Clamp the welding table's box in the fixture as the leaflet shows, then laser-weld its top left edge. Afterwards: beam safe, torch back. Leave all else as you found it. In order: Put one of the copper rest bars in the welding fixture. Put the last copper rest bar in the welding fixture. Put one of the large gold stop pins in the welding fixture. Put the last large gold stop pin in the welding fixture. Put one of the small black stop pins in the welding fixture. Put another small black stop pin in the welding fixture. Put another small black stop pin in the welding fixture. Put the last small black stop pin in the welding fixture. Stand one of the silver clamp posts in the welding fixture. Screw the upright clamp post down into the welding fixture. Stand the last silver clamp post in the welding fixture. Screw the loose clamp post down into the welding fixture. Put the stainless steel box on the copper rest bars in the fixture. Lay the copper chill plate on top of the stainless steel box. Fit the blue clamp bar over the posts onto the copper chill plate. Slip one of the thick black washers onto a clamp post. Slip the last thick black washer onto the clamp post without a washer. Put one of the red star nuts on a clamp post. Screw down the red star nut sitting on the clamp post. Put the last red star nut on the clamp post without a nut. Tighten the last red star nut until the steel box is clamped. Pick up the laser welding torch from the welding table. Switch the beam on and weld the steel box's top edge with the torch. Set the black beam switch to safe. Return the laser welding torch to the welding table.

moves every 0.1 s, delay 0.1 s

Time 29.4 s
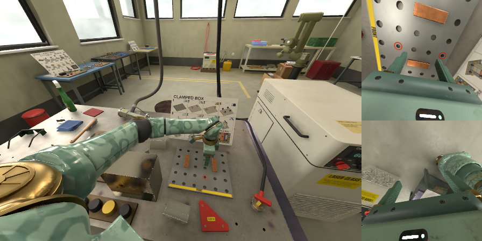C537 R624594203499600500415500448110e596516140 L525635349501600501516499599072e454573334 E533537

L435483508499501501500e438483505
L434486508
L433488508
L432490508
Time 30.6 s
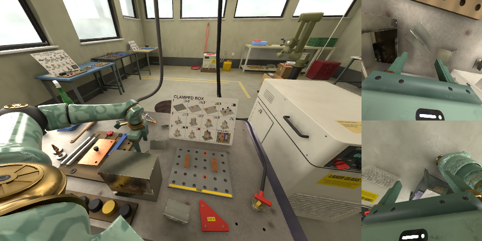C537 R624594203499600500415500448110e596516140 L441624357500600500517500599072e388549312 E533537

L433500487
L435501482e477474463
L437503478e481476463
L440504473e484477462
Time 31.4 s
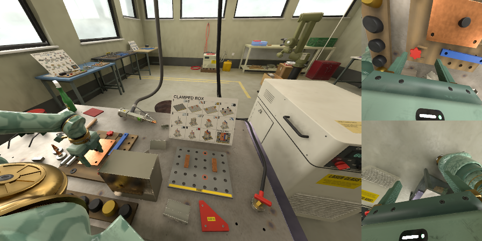C536 R624594203500600500415500448110e596516140 L390628335500600501517499599072e373529280 E533537

L450508456499501500500e496488465
L452509453e497492465
L456509452
L463509456
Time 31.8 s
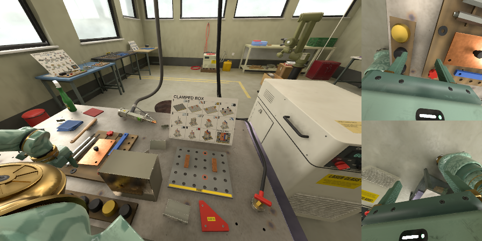C536 R624594203500600500415500448110e596516140 L370632316501600500518500598072e371525265 E533537

L470507464
L482504478500500501500
hold
L499500499
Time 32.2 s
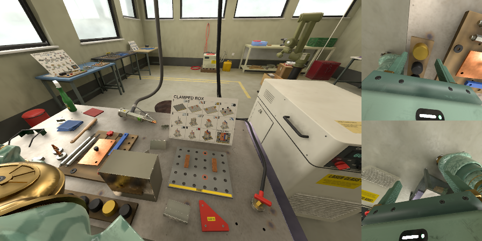C536 R624594203500600500415500448110e596516140 L361634306500600500518500598072e371525259 E533537

hold
hold
hold
L501509499
L502519498e497513504
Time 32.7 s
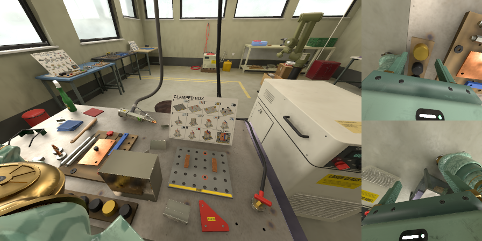C536 R624594203500600500415500448110e596516140 L361634306500600500518500598072e371525260 E533537

L502523499
L501522499
L500520499
L500517500
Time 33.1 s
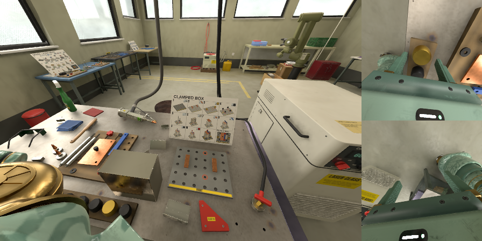C536 R624594202500600500415500448110e596516140 L362643305500600500518500598072e370531263 E533537

L500511500
R500500500
hold
hold
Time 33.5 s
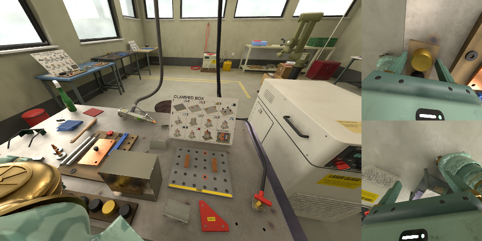C536 R624594203500600500415500448110e596516140 L362647305500600500518500598072e369533264 E533537

L500500500500500500469
hold
hold
hold
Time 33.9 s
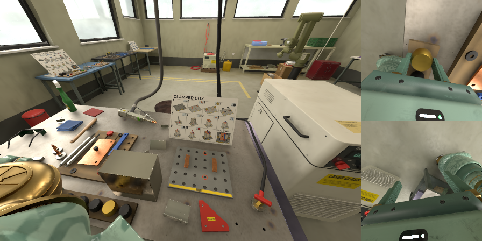C536 R624594203500600500415500448110e596516140 L362647305500600500518500598053e369533264 E533537

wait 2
L500489500
L502478503500501500500
L510472517500508500500e502487499
L519472534500516500500
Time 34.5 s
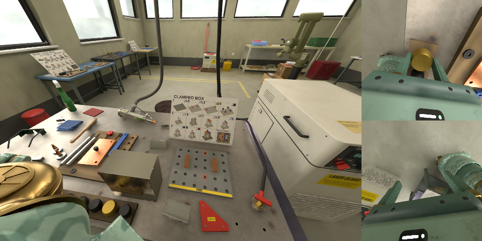C537 R625593203500600500415500448110e596516140 L363642306500600500519500598053e370529263 E533537

L527477547500522500500
L533482552500525499500
L538485551500526499500e504506533
L542485548501528500500e505509532
